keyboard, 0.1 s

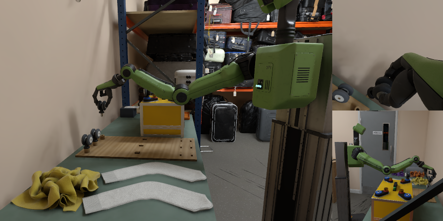R -331 179 1040, -23 96 16, -97 -24 7, 30, tips 15 23 124, 24 68 125, 7 68 125, -10 44 55. Base. Camera 391, 0 20 98, 100 0 0

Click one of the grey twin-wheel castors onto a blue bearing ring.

> d8 r19 s7 x14
